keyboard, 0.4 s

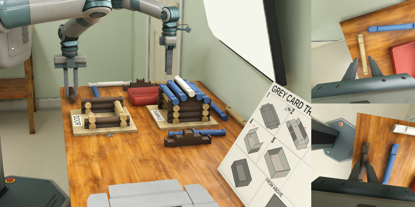R -343 598 1818, 0 100 -1, 97 0 23, 23. L 70 547 2027, 0 100 -1, 10 -1 -100, 40. Base. Camera 620, 1 33 94, 100 -2 0

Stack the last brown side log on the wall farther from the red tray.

R> d30 r39 s56 e16 x23
